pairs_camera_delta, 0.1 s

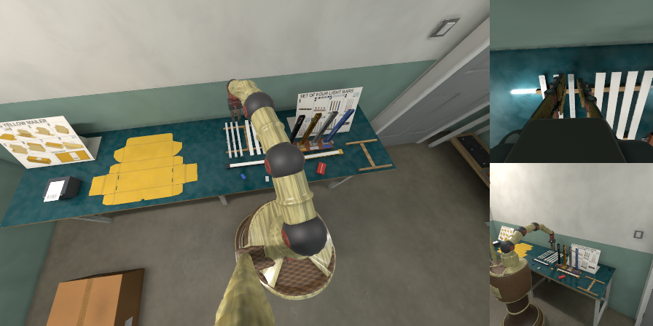R -62 -321 1172, -1 38 92, 99 -14 6, 25. Base. Head -9 64. Camera 1726, 0 -43 -90

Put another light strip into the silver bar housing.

position x=+0 y=+0 z=+1 | base forward=+0 left=+0 turn_left=+0.0
